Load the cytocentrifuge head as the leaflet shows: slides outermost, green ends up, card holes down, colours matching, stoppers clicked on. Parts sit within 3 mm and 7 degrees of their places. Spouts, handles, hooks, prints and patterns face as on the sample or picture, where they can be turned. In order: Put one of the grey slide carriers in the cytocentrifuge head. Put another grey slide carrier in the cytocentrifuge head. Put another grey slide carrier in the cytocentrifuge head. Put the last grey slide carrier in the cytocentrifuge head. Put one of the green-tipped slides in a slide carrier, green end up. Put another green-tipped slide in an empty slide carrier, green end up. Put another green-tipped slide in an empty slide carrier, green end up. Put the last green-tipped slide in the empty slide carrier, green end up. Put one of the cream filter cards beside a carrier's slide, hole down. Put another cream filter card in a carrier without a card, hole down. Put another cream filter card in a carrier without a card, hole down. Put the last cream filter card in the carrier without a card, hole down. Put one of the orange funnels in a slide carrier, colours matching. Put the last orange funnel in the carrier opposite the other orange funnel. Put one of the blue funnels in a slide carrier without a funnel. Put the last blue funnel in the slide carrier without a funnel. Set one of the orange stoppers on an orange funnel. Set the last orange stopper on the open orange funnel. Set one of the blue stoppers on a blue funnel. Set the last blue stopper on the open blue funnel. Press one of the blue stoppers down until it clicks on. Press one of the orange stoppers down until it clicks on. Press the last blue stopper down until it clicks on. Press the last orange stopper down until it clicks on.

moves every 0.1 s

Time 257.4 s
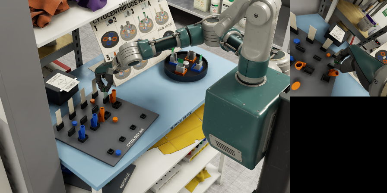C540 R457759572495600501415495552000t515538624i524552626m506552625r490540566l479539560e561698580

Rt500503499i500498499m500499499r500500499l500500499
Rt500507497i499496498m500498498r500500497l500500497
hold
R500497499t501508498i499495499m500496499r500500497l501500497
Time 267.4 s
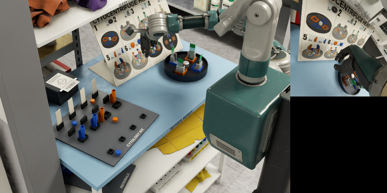C540 R495744611497600504474495597012t515534625i523560626m506561625r490540566l478539560e588691587

R455499469500480500500e471499497
R454498469501480501500e470500496
R454499469501480501500e470502495
R455498470500479501500e470502494
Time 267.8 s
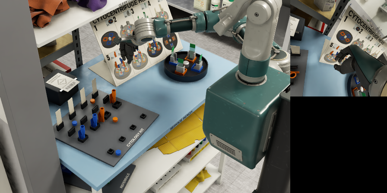C540 R476744599496600504449495586012t515534625i523560626m506561625r490540566l478539560e576691585

R455498470500479500500e471500493
R455498470500480501500e469502491
R455500470501480501500e467503489
R456501471500480501500e469502488
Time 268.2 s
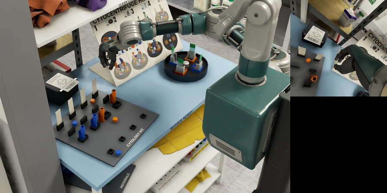C540 R458743587495600503426495567012t515534625i523560626m506561625r490540566l478539560e564691582

R459504473500481501500
R467506478500485501500
R478508484500490501500
R489509491500495501500
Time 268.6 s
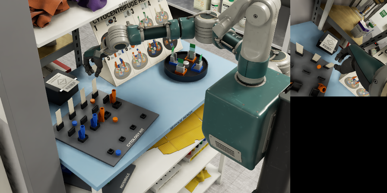C540 R446746580494600501415494552012t515534625i523560626m506561625r490540566l478539560e553693577

R497507496
R500506498
R501503499501500500500
hold
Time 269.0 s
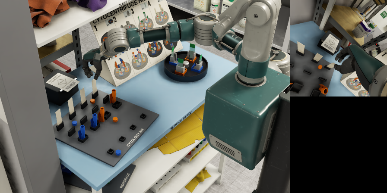C540 R446748579494600502415494552012t515534625i523560626m506561625r490540566l478539560e553694577

hold
R500499499500500500500
hold
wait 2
R500507499t500506500i500494500m500495500
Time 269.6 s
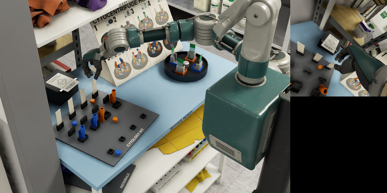C540 R446748579494600502415494552012t515534625i523560626m506561625r490540566l478539560e553694577

R500514499
R500516499t500506500i500494500m500495500
R500511498t500506500i500494500m500495500
R501505498m500495500
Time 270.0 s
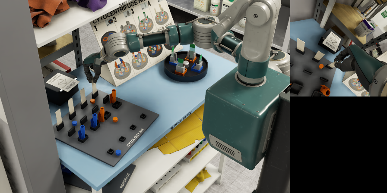C540 R445754579494600502415494552000t515540625i524553627m506554626r490540566l478539560e552697576

Rt500504498i499497498m500499499
Rt501509497i499496498m500498498r500500498l501501498
R500502499t501509496i499498498r500500497
Ri500499499m500499499l501500497
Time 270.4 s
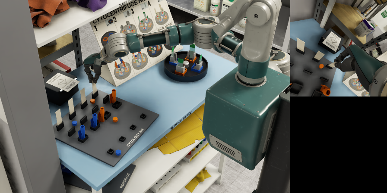C540 R446754579494600502415494552000t515540625i523551626m506553625r490540564l479540558e553697576

R500498499i500499498r500500497l500500497
R501493499
R500484499r500500497l500500498
R500473498t501507498i499496498r500500497l500501498e498486501
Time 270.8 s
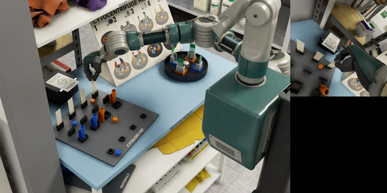C540 R445750580494600502415494552000t515541624i524554625m507555625r491540560l479539555e553696576

R509469503499500500500e508483506
R524472514498499501500e526485514
R540479525497499501500t501506498m499497499r499501499l500501498
R548483530497499502500
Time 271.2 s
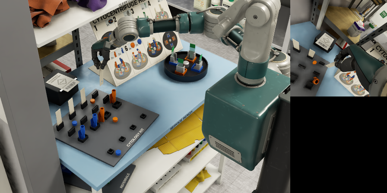C540 R456740586493600499414494551000t515541624i524553625m506555625r490540558l478541553e562691581

R550486530497499502500
R549489530497499501500r500502499
R549490530497498501500e551497508
R549490531497498501500e551495505
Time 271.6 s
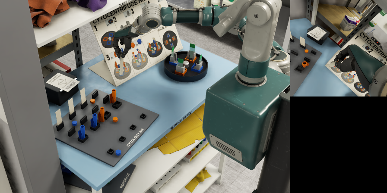C540 R476736599490599494413494550000t515541624i524553625m506555625r490542557l478541552e583690586

R550489531497499502500
R550490531497499502500
R550489531497499502500
R550490531497499501500
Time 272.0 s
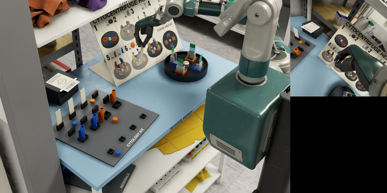C540 R494732610488599491413494549000t515541624i524553625m506555625r490542557l478541552e602689586

R550489531497499501500
R550490530497499501500e534497493
R550492531497499502500e532496492
R550493532497499502500
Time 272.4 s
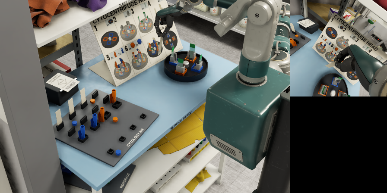C540 R516728624485598486412494548000t515541624i524553625m506555625r490542557l478541552e617688583

R548501533497499501500
R543510533497498501500
R530519527497499501500
R515524518
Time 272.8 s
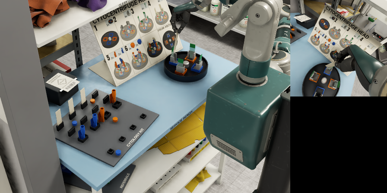C540 R531733637483597481412494547000t515541624i524553625m506555625r490542557l478541552e622690581

R502522508
R498514503500499500500
R497507500
R499503499
